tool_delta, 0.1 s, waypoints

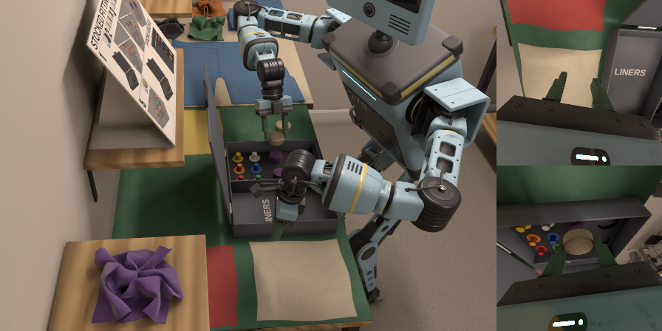R 124 1022 1276, 13 89 -44, 96 1 29, 52. L 106 986 854, -18 98 0, 8 1 100, 46. Base. Camera 1126, 2 67 74, 100 -3 0

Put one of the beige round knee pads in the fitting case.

R462522518500499499494 L500499499500500500499 B500500500
